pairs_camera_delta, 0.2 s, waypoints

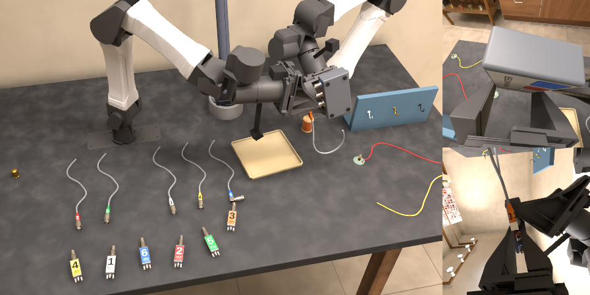R 204 -98 1096, 96 -8 26, -25 -60 76, 13. L 264 -98 1119, 36 92 -11, -93 36 -4, 60. Camera 939, 0 -70 -71

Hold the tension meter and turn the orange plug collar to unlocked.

R: position x=+0 y=-1 z=+2 rotation rx=-12.9 ry=+5.1 rz=-0.6 grip=-2 | L: position x=+0 y=+0 z=+0 rotation rx=+0.0 ry=+0.1 rz=-0.1 grip=-10
